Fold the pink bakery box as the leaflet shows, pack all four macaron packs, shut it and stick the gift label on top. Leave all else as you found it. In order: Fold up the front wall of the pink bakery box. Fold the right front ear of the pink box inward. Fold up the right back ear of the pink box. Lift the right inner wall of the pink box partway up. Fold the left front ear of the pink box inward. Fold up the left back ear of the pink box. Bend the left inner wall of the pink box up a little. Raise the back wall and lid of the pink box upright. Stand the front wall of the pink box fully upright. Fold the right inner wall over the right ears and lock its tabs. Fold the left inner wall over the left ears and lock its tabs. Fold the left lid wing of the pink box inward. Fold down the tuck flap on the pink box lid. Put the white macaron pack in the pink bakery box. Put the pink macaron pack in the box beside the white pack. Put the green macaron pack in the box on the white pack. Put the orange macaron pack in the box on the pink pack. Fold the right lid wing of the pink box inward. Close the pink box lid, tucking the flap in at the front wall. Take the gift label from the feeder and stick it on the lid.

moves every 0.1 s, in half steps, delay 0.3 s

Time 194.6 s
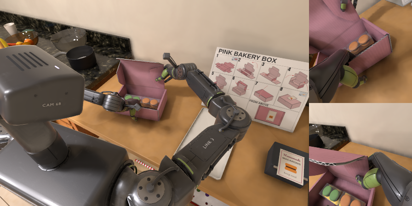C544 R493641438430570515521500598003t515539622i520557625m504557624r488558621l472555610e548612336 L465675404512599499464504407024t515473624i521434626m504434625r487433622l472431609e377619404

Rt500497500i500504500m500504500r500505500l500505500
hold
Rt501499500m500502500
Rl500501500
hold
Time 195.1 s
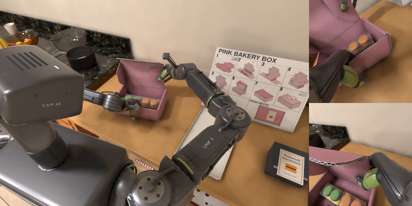C544 R493641438430570515520500598010t514535622i521560625m504560624r488562621l472559610e548612336 L465674404512599499464504407024t515473624i521434626m504434625r487433622l472431609e377619404

R514486497i500500499
R540460492
R557434489502502496500t501487501i501513500m500513501r500511501l499516500
R555420487502502492500t501479501i501521500m500515501r500515501l500518500
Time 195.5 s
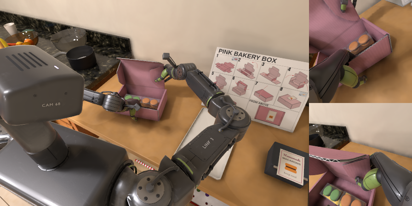C544 R493641438430570514520500598013t514533623i520562625m504561624r488563621l472560610e548612336 L465674404512599499464504407024t515473624i521434626m504434625r487433622l472431609e377619404

R533404486503504482500t501480501i501516501m500515501r500514500l500515500
R509386486504508470500t500491500i500506500m500508500l501509499e496406494
R483380489504510462500t499499500e482392497
R464388492506510460500e466398508
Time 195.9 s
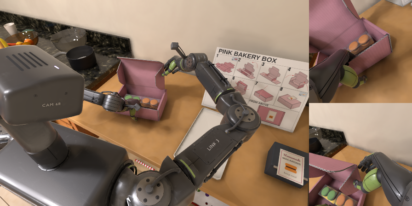C544 R504627435433572516522498598042t516519624i521577625m504574625r488575622l472575610e551607332 L465674404512599499464504407024t515473624i521434626m504434625r487433622l472431609e377619404

R446414501506510462500
R425442512504508466500
R403470525504508470500 L498512498
R386494532503508472500e403454555 L498502498
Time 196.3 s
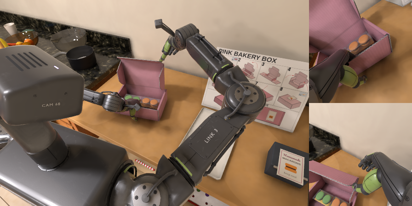C544 R499602434459588524528486595050t515514624i521579625m504579625r488579621l472582609e545582333 L465674404512599499464504407024t515473624i521434626m504434625r487433622l472431609e377619404

R382506534503506476500e395464553 L498472498
R390506530503506480500e395476547 L500432500496498500500
R421504518505504486500 L486400495m500504499
R464498502 L463388488m500513497
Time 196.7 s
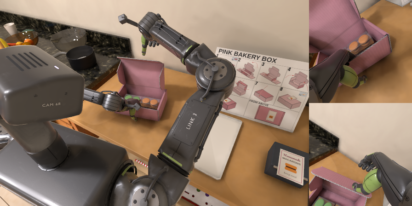C544 R480599439478594528529479593050t515514624i521579625m504579625r488579621l472582609e531574341 L465673404511599498464502407027t515473624i521434626m504427628r487433622l472431609e377619404

R494496496502500498500e494502502 L434408491m500514496e427450484
R504496494e498500502 L406446499m500509496e393468469
L387478514498500498500e367490447
L384494528494500494500
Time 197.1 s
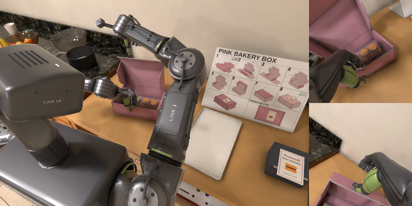C544 R467600444487594530529475592050t515514624i521579625m504579625r488579621l472582609e516570348 L457652404512599497465502406026t515473624i521434626m504429628r487433622l472431609e369607403

L398500543487498485500t500511500i500488500m500489500r500489500l500488500
L417504560481494473500t500523500i500477500m500477500r500477500l499478499
L434504579476492463500l500480499
L445506589470490458500i500488499
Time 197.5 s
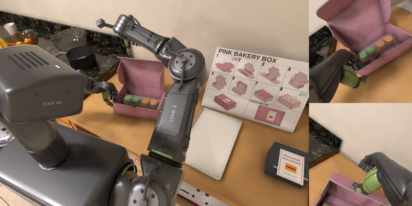C544 R466600444487595530529475592050t515514624i521579625m504579625r488579621l472582609e516570347 L436650408515599494465500406025t515473624i521434626m504433625r487432622l472431609e347606394

L453508596468490454500r500497499
L455510598470490454500
L465510598474490459500
L483510599478490465500
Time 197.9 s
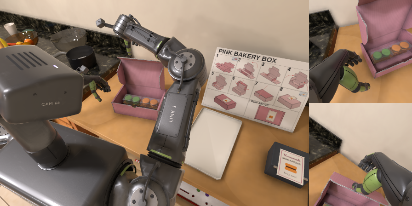C544 R467600443487594530529475592050t515514624i521579625m504579625r488579621l472582609e516571347 L424651425542588476469489405069t515495624i521411626m504411625r487410622l472408608e328609378

L507512600483492473500e551522553
L529514604491496484500e573522566
L547516599496498492500
L560516589
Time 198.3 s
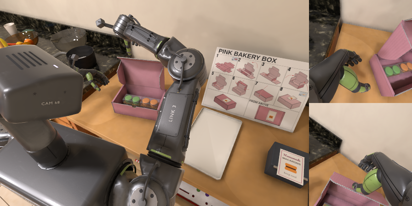C544 R466600444487594530529475592050t515514624i521579625m504579625r488579621l472582609e516570347 L419653450568564465471479407071t515496624i521411625m504411625r487410621l472408608e333614383

L567518567
L566518539
L566518511
L563516491
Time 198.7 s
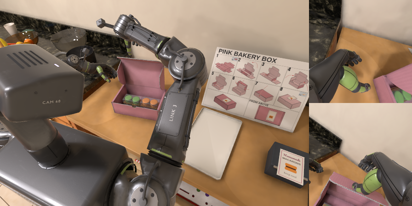C544 R467600444487595530529475592050t515514624i521579625m504579625r488579621l472582609e516570347 L431657469571560463471478407071t515496624i521411625m504410625r487410621l472408608e353619396

L563518481e528504509
L563518477e526502509
L561516473
L556518469
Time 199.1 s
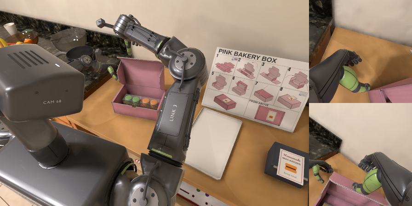C544 R467600444487594530529475592050t515514624i521579625m504579625r488579621l472582609e516570347 L444662470571560464471478407071t515496624i521411625m504410625r487410621l472408608e362621400

L541512472
L519504483
hold
hold
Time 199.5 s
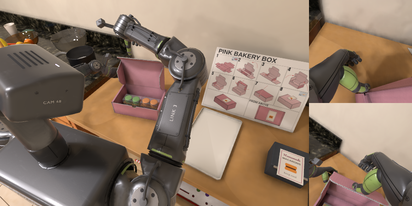C544 R467600444487595530529475592050t515514624i521579625m504579625r488579621l472582609e516570347 L455665465571560464471478407070t515496624i521411625m504410625r487410621l472408608e365621401

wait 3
L500496496
R502498496
hold
hold
R496508504490500503500 L500496496
R489520513482498505500 L500496494500498500500
